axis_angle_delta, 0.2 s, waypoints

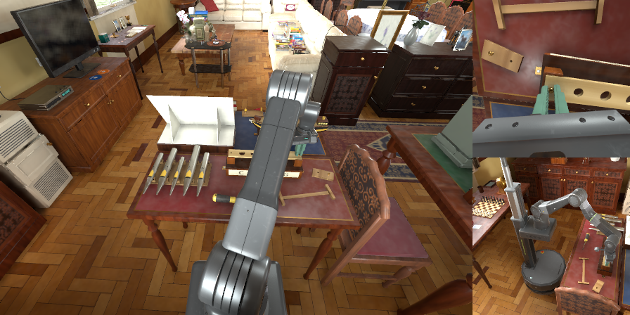R 668 -296 121, 0 0 -100, -18 98 0, 10. Base. Head 0 43. Camera -84 -1 796, 73 0 -68, 0 -100 0

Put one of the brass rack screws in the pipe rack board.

position: -0.1 -0.1 0.0; rotation: -0.03 0.00 -1.00 16.5; gripper: 2.5
base: 0.0 0.0 0.0
